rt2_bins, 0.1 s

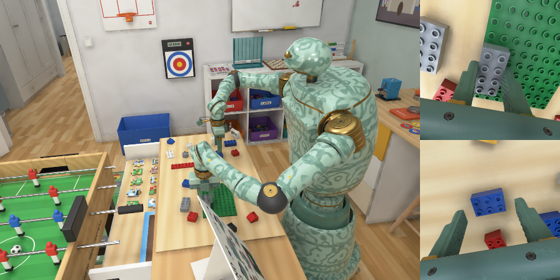R 462 -213 64, 0 0 -100, 5 -100 0, 64. L 558 139 43, 0 0 -100, -100 4 0, 31. Base. Camera 603 981 780, -7 -87 -49, -99 11 -4

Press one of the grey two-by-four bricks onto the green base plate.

0 128 128 128 128 128 128 108 128 128 128 128 128 128 207 128 128 128
